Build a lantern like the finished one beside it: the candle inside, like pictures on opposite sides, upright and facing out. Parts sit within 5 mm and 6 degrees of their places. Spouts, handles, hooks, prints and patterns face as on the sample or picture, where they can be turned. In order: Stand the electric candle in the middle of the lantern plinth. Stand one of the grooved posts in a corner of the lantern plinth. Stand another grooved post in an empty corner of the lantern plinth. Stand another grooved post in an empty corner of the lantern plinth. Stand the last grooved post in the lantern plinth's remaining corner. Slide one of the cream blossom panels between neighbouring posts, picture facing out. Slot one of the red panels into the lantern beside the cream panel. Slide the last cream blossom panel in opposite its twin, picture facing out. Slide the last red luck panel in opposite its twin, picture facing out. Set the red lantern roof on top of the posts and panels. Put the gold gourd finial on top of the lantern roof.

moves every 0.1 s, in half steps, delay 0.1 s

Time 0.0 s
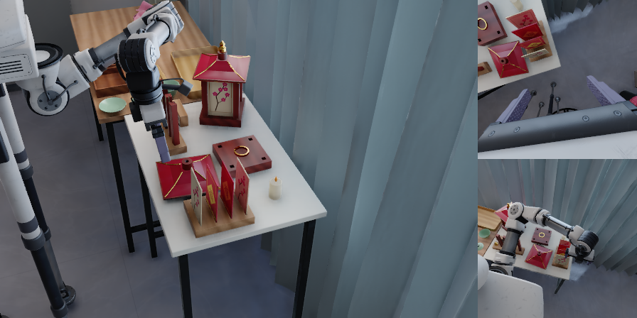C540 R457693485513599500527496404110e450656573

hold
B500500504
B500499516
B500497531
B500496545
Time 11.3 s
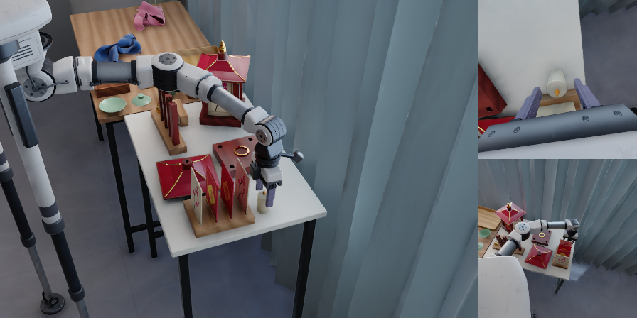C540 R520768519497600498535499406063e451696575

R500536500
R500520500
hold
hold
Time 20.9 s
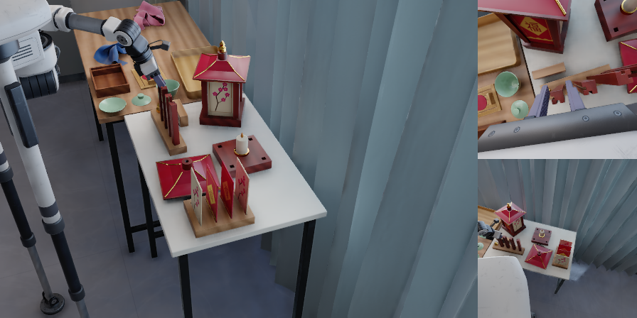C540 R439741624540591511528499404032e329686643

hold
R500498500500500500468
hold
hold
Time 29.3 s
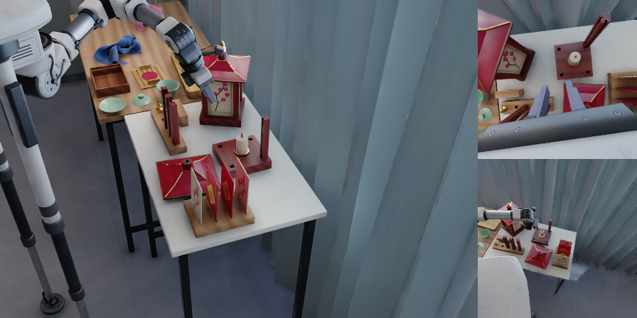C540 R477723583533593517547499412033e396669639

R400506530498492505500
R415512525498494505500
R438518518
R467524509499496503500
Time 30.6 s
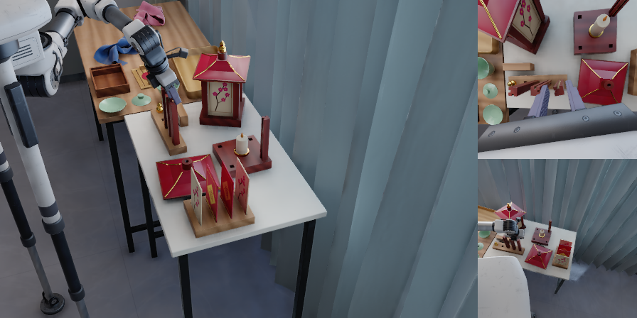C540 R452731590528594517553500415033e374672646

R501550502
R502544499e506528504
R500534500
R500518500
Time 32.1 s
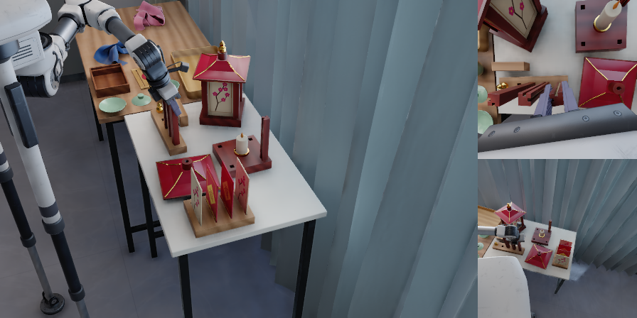C540 R452742590529594517553499415019e375679647

R500470500
R503458497
R518446486500502500500
R537442475500506500500
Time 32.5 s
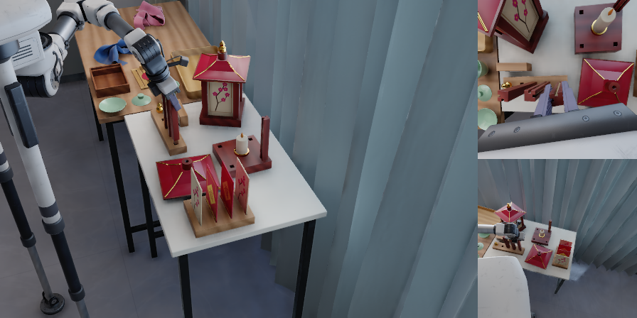C540 R453735590529594517553499415019e375676647

R559452460500508500500
R577468449500508500500
R583480444500508500500
R584486441499510498500
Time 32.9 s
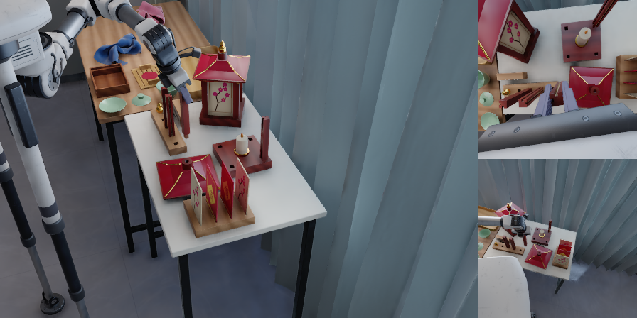C540 R465725582529594516549499413019e389670642

R584490441499510498500
R584492441499510498500
R585496443500510500500
R581500445500508500500
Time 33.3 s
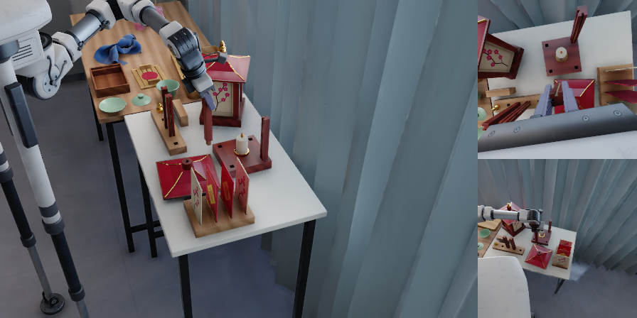C540 R483723570530594513542499409019e409668632

R566508455499506498500
R550516468499506498500
R526522485e524520484
R509522495
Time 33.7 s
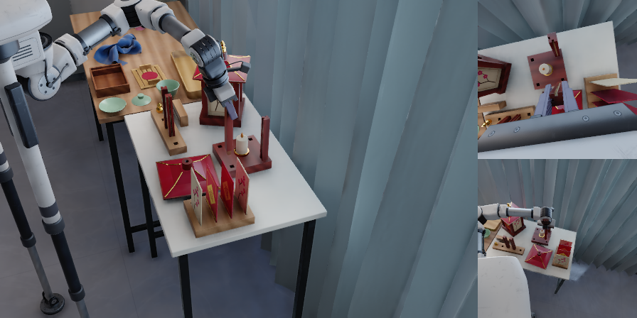C540 R498725560530595512538499407019e422670622

R500516500
hold
hold
hold
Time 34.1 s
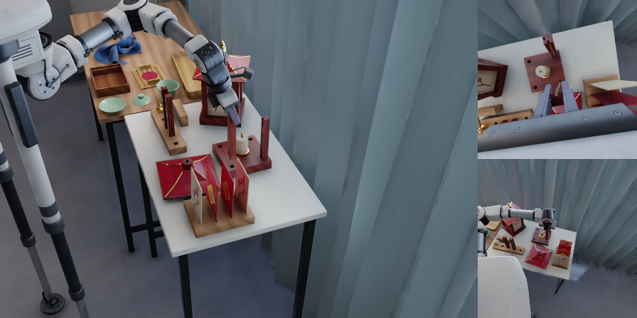C540 R499728559531594511537499407019e423672622

hold
R501512502
R501526504
R501534504500498500500
R501536502
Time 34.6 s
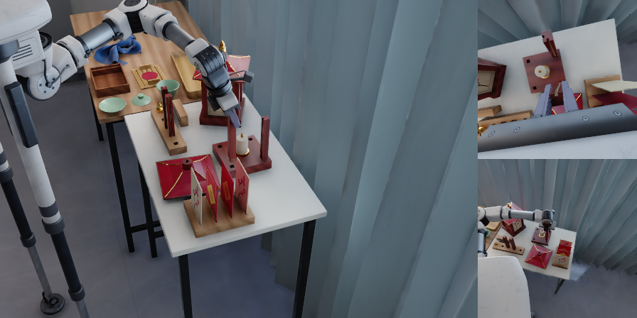C540 R499732560531594511537499407019e423673622

R500534500
R500528500
R498528501
R500542500
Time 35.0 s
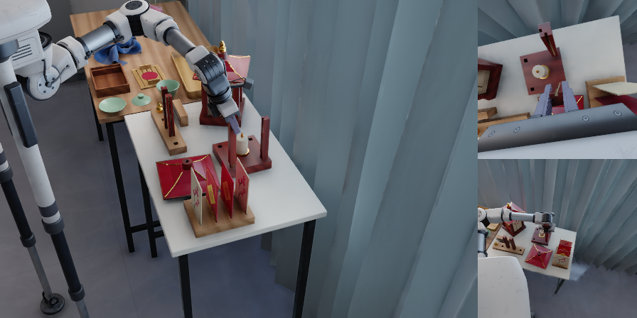C540 R499737560531594511538499407019e424676623

R503550501501500502500
R503554501
R503546503
hold
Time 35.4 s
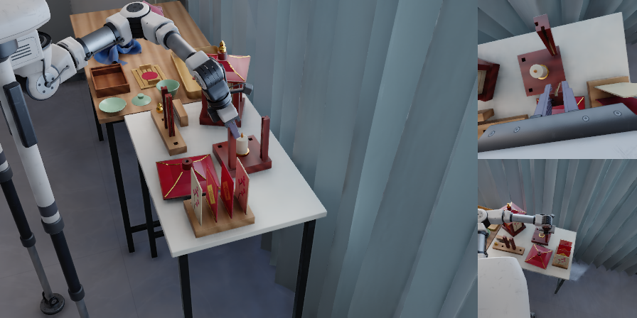C540 R499740559531594512538499407019e424678623

hold
R501520502
R499506503500500500514
R499504503
hold
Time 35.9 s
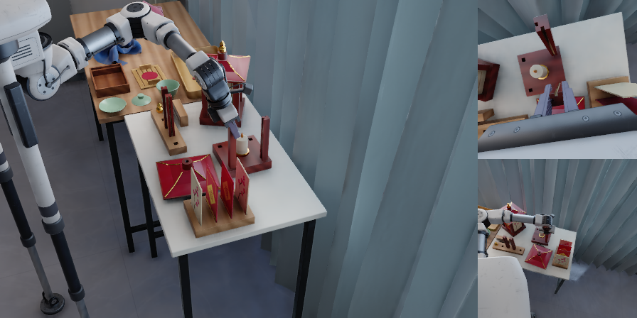C540 R499740559531594512538499407019e424678623

hold
R500502500
hold
R499496498
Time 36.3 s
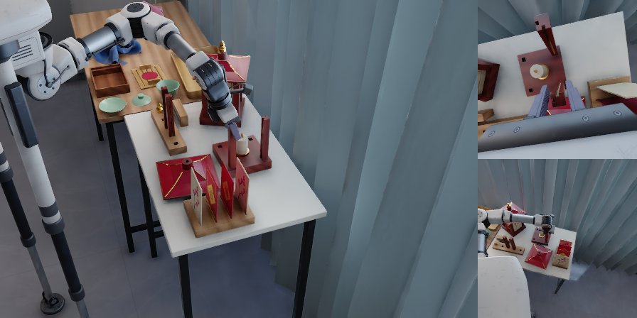C540 R499741560531594512538499407033e424678623

R500486500
R500472500
R500450500
R495434504
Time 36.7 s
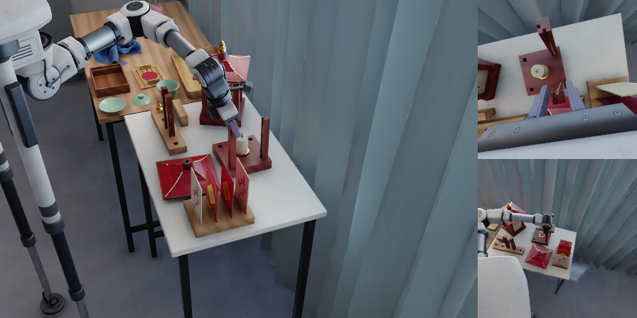C540 R499739560531594512538499407033e424677623

R470442529500502500500
R443460557500504500500
R428478573500504500500
R422488575501504502500
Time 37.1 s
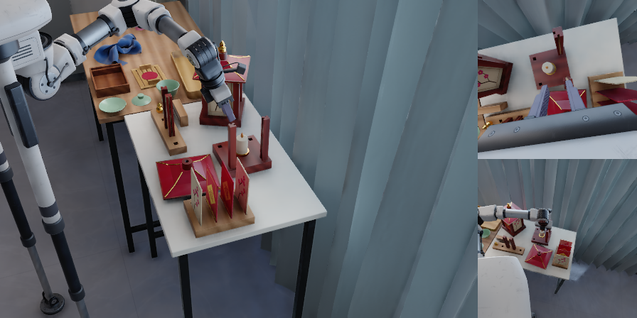C540 R493726566532594511537499407033e416671628

R422492575501504502500e402508557
R422496575500504500500
R420498576500504500500
R420496576500504500500
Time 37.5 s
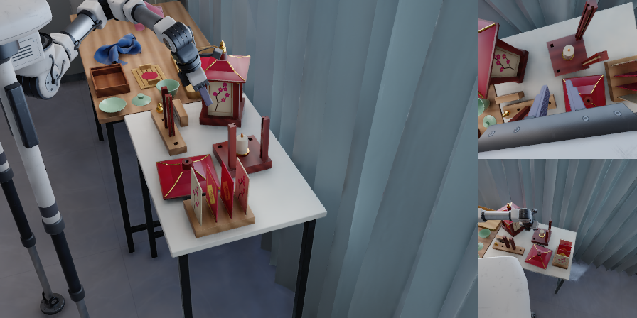C540 R476724582532594510533499406033e394672641

R422498575501504502500
R422500575501504502500
R423502577500504500500
R426506574500504500500
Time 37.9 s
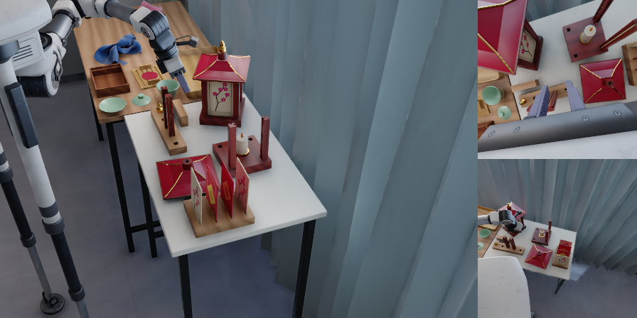C540 R458723598533594510530499405033e367675647

R438512561501504502500
R453516544
R475522525
R492524507500500500500
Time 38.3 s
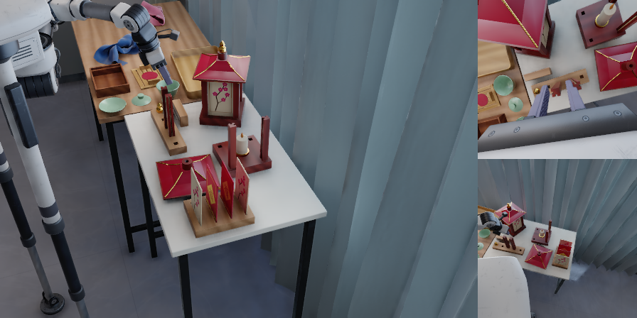C540 R444725612533594509528499404033e345681647

R500516500
hold
hold
R500500500
hold
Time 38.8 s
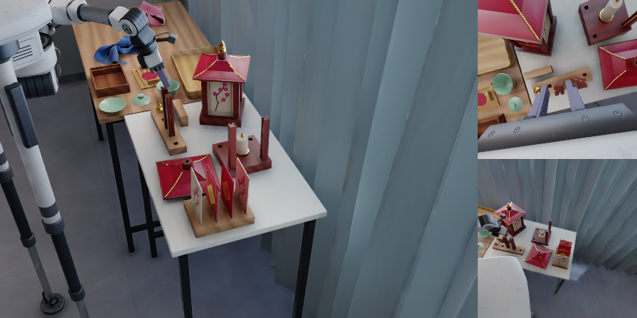C540 R443728613533594509528499404033e343683647

hold
R500514500
R500530500
R500544500
R501550502
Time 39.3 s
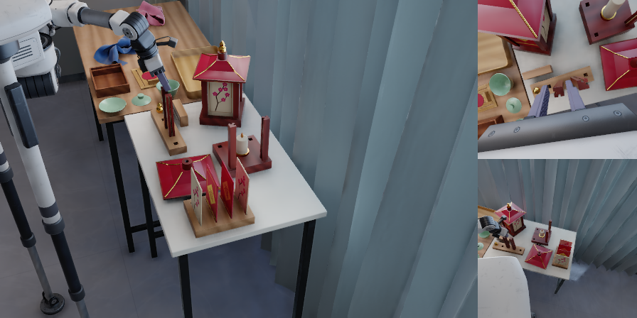C540 R443732612533594509528499404033e343684647

R500546500e496528501
R500534500502500499467e501524502
R500518500
hold
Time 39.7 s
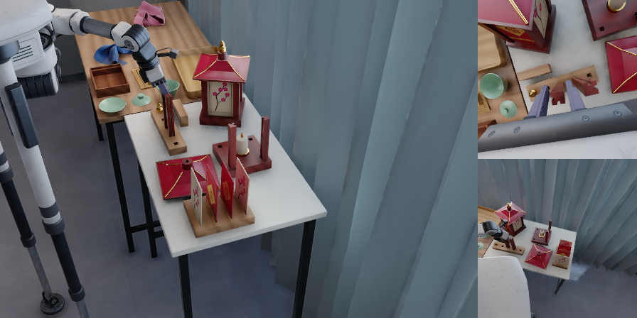C540 R444741613534594509528500404033e343690647

hold
hold
hold
hold
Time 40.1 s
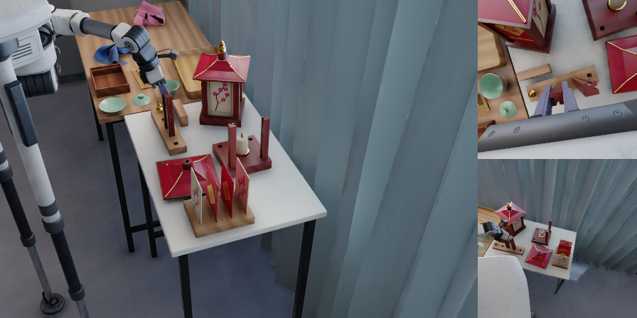C540 R444742612534594509528500404019e343690647

R500494500
R500484500
R500470500
R502456499500498500500
R510438503500478500500
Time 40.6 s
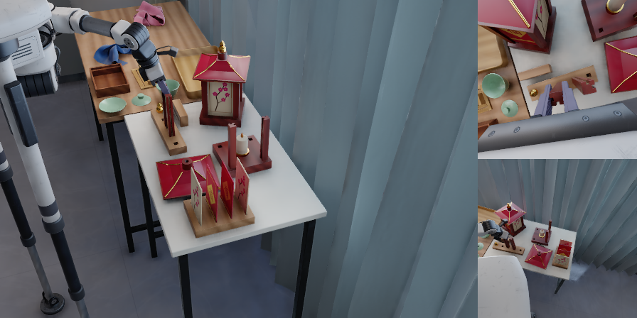C540 R443738612533594509528500404019e343688647

R524428506500456500500
R550436506500442500500
R574452508500438500500
R592472509500438500500
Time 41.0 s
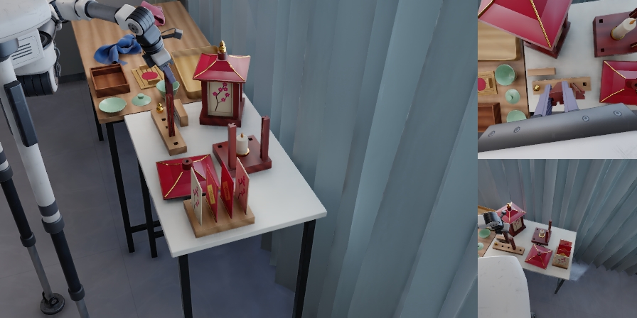C540 R449724614529594518554500416019e354677648

R600488508501442497500
R601496501501444497500
R602498492502444499500
R600500480502444499500
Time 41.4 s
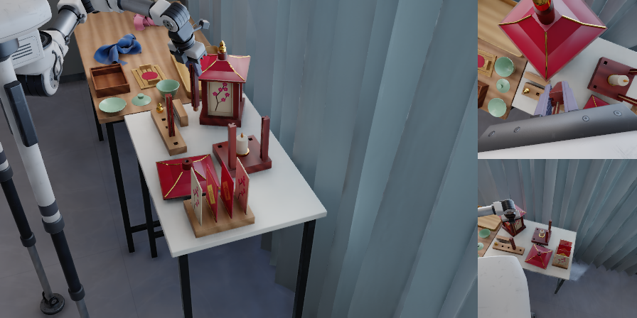C540 R470720615518594529585500447019e381668644

R597500469501444497500
R593500457499444498500
R590502450500446500500
R585506443500446500500
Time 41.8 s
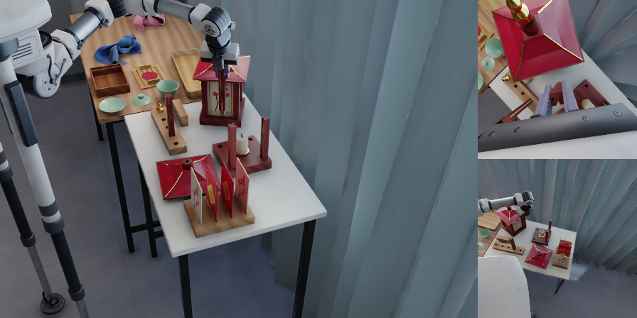C540 R491720609504594534599500488019e409667632

R581512443502444499500
R562520454502450499500e574506415
R542528469499460498500e551506437
R520528486499478498500e525514471
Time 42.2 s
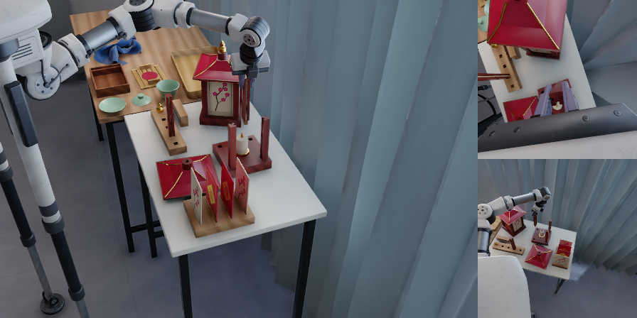C540 R508723598490594534596500528019e431668613

R507526495
R501518502
R501506502500500500500
R500502500
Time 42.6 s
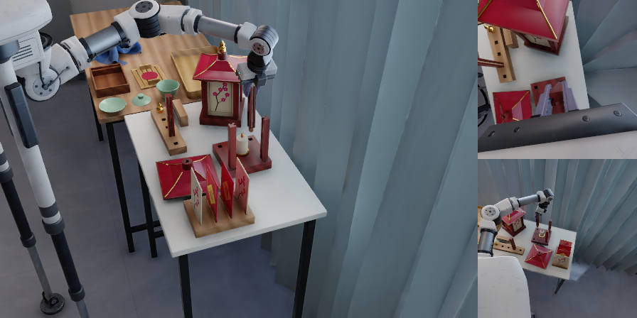C540 R511728596487594532593500537019e434671609

hold
hold
hold
R499512503
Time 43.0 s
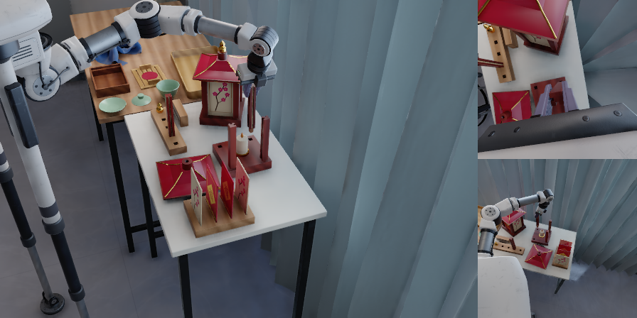C540 R511728596487594532593500537019e434671609

R497526503
R497534503
R498536501
R500532500
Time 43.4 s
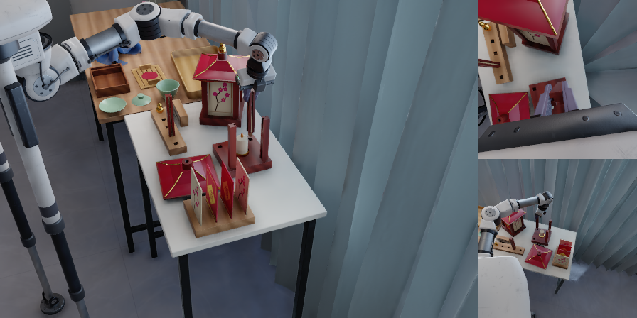C540 R510734596487594532593500537019e434673610

R500528500
R500528500
R501540502
R501548504
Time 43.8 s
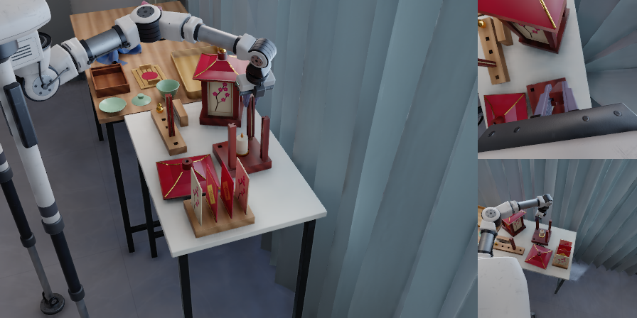C540 R510738596488594533593499537019e434675611

R500552504
R500542504
R499532503
hold
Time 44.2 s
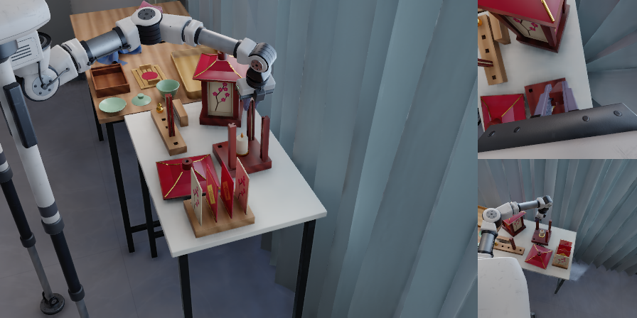C540 R511741596488594532593499537019e435677611

hold
R499518503
R499506503500500500514
R500504500
hold
R500500500
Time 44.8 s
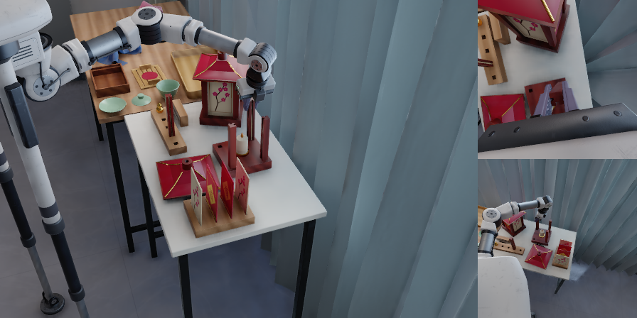C540 R511741596488594532593499537026e434677611

hold
R500484500
R500470500
R500448500
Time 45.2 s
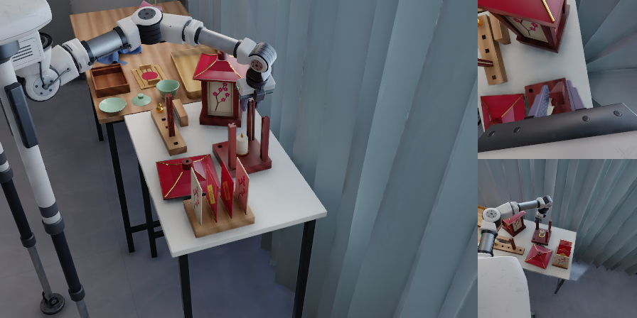C540 R511740596488594532593499537033e434677611

R494432500500504500500
R470442505500526500500
R443462509500552500500
R425478512498564501500
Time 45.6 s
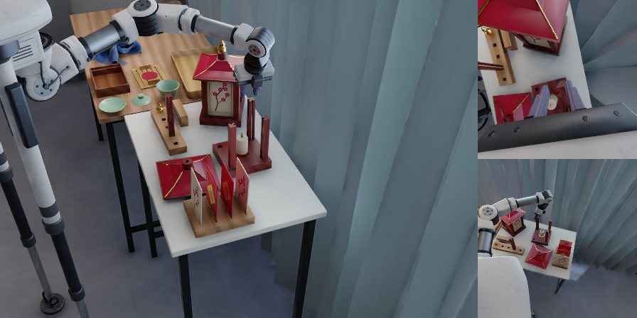C540 R508728596491594533596499529033e430669613

R414486510499566503500
R409492510501564502500
R407494508498564501500e396490569
R405496509498566501500e390502564
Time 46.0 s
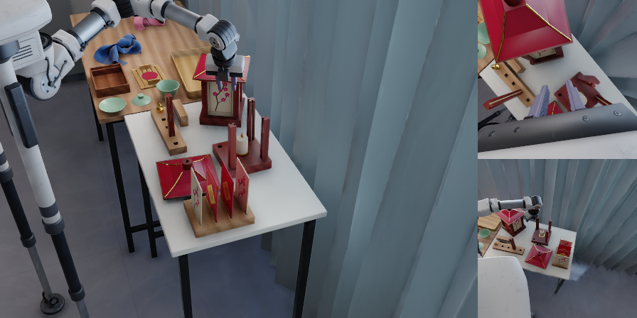C540 R490724599507594534598499481033e411663629

R403498510499566503500e385508558
R402500508499564503500
R404502507499564503500
R408504506499566503500
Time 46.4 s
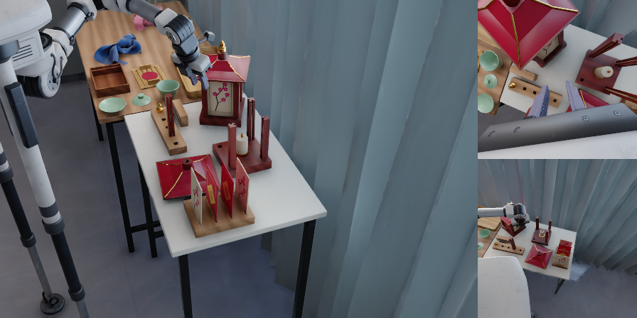C540 R469723600522594526578499437033e386664641

R414506506499564503500
R431512505499554503500
R451518502498542501500
R477522501498522501500
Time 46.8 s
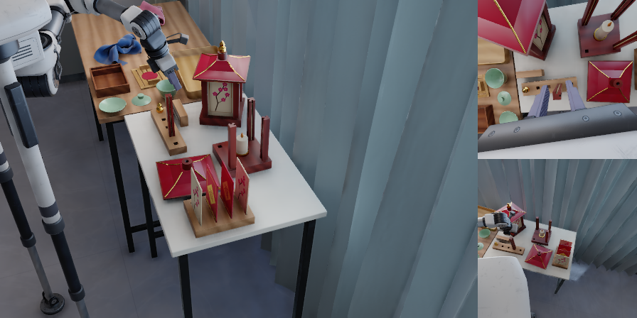C540 R451724601531594514541500409033e360671647

R494524500
R500516500
R500506500
R500502500500500500500
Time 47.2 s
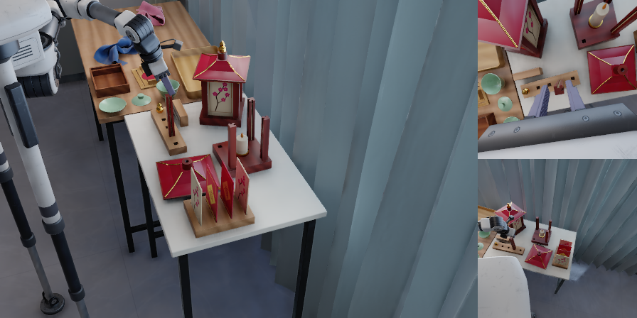C540 R448728601532594510532499405033e355675647

hold
hold
hold
R500512500500502500500
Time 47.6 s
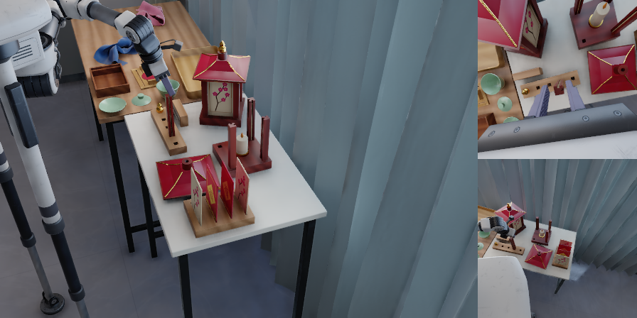C540 R448728601532594510532499405033e355675647

R501528502
R500542500
R500550500
R500544500
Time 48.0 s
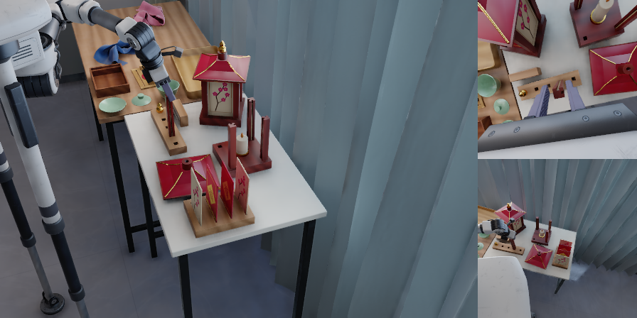C540 R448735601532594509531499405033e355678648

R500534500
R500518500
hold
R500500500
